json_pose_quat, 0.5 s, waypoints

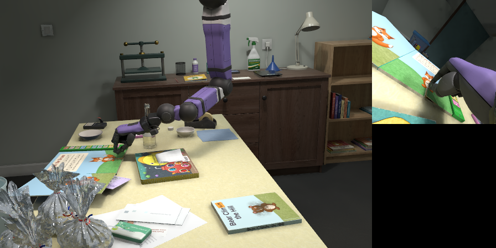R 398 132 44, 42 -5 -90, 90 -12 43, 0, tips 17 48 121, 16 58 121, 6 37 77, -8 29 64, -17 31 57. Base. Camera 270 1517 541, -9 -95 -28, -99 11 -4
{"arm": {"position": [0.398, 0.132, 0.044], "rotation": [0.164, 0.732, 0.645, 0.145], "gripper": 0.000, "thumb": [0.017, 0.048, 0.121], "index": [0.016, 0.058, 0.121], "middle": [0.006, 0.037, 0.077], "ring": [-0.008, 0.029, 0.064], "little": [-0.017, 0.031, 0.057]}, "base": [0.000, 0.000, 0.000]}

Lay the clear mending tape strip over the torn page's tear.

{"arm": {"position": [0.394, 0.133, 0.030], "rotation": [0.040, 0.750, 0.659, 0.035], "thumb": [0.018, 0.061, 0.115], "index": [0.019, 0.045, 0.117], "middle": [0.006, 0.036, 0.075], "ring": [-0.009, 0.029, 0.063], "little": [-0.016, 0.031, 0.058]}, "base": [0.001, 0.000, 0.000]}
